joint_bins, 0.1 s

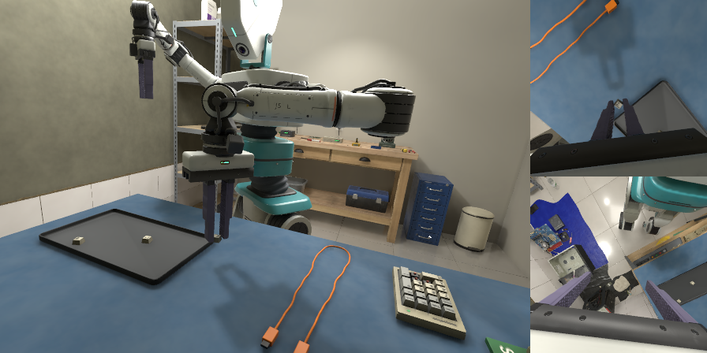R joints 134 40 -101 99 -54 102 -120, 395 -180 325, 0 0 -100, 0 100 0, 128. L joints 48 86 -50 121 87 -89 -54, 347 402 61, 0 0 -100, 100 6 0, 21. Torso joints 373. Camera 536 881 316, -51 -83 -25, -86 51 8

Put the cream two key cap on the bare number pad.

128 128 128 128 128 128 128 255 133 151 112 133 136 144 110 1 128
